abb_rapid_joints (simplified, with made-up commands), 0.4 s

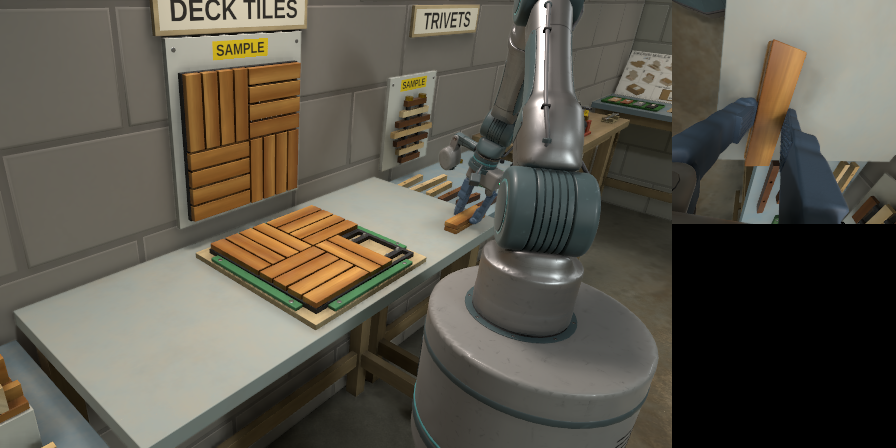R joints 58 40 107 28 28 7, 376 -451 31, 26 0 -97, 97 0 26, 34. Torso joints 196. Base. Camera -194 740 582, 58 -69 -43, -75 -66 5
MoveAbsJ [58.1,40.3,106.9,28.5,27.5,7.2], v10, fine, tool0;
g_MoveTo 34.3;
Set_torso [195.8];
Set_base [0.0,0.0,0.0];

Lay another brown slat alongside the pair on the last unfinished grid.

MoveAbsJ [57.4,36.0,108.5,27.3,30.8,5.7], v100, fine, tool0;
g_MoveTo 28.3;
Set_base [-0.1,0.0,0.0];
